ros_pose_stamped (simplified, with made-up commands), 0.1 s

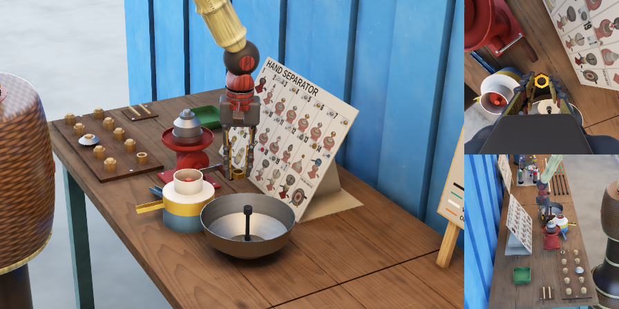R 626 -83 104, -1 0 -100, 89 -46 -1, 31. Camera -122 -1538 956, 40 80 -45, 90 -44 1
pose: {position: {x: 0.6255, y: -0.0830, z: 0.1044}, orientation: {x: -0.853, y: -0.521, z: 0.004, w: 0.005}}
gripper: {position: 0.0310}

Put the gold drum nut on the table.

pose: {position: {x: 0.6297, y: -0.0979, z: 0.0649}, orientation: {x: -0.875, y: -0.484, z: 0.002, w: 0.001}}
gripper: {position: 0.0213}
